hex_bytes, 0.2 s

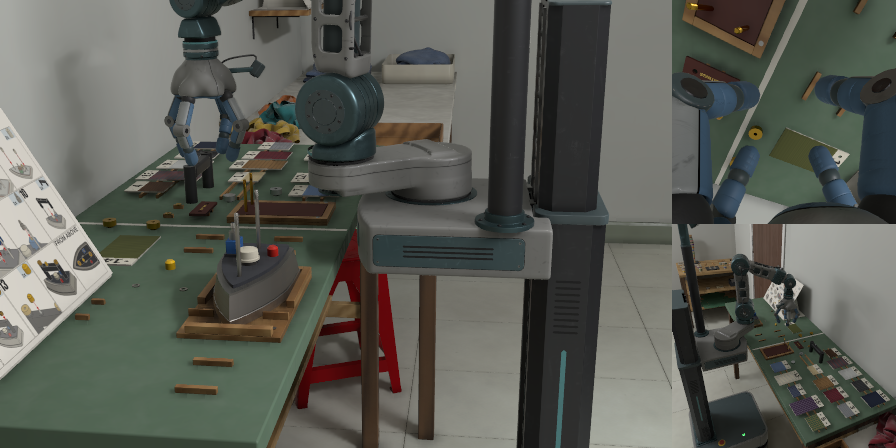R -232 343 1513, 1 100 -1, -45 0 -89, 69, tips 0 -41 158, 48 0 158, 0 48 158, -47 0 158. Base. Camera 493, -1 31 95, 100 2 0

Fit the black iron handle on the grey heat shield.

6345F885A7F0800952A9980080880079A80080180079A80185A800801800800800
